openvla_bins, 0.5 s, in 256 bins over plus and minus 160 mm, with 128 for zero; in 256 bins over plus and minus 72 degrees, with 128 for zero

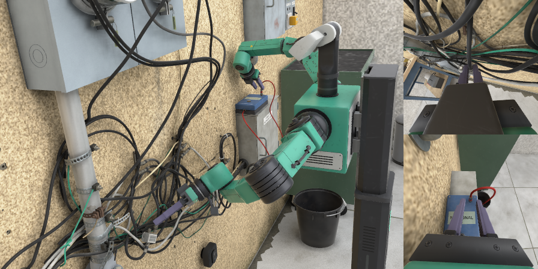R 273 -227 2001, 44 39 81, 84 13 -53, 26. L -130 260 1252, -80 59 -11, 4 24 97, 10. Camera 1550, -8 -93 -36

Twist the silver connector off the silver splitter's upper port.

128 128 128 128 128 128 83 129 128 128 136 90 138 77
